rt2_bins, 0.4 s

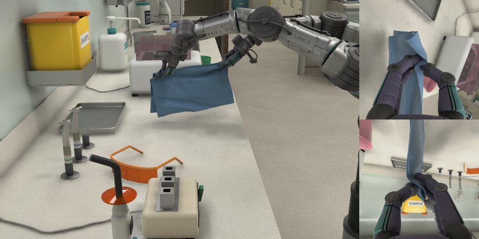R 443 178 167, 45 63 -64, -87 47 -16, 0, tips 0 -1 94, 8 0 98, -8 0 98. L 536 344 158, 66 -8 -75, 68 -36 64, 0, tips 0 3 94, 8 -1 96, -8 0 96. Camera -462 1223 474, 69 -65 -33, -69 -72 -2

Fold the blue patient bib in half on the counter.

0 147 119 130 127 123 129 255 128 128 128 128 128 128 128 128 128 146 120 130 119 102 131 255 128 128 128 128 128 128 128 128 128
